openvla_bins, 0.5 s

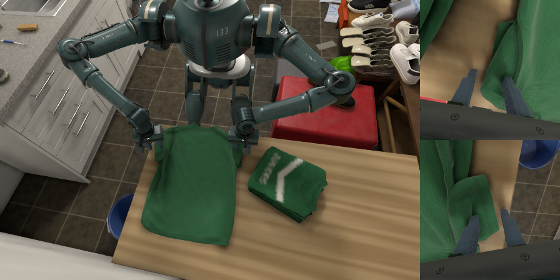R -230 26 1030, 8 49 87, -99 15 1, 34. L 131 31 994, 7 49 87, -98 -11 14, 41. Base. Camera 1738, -8 -48 -87

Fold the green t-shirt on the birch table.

129 133 135 128 129 130 78 129 132 134 128 130 129 95 128 128 128
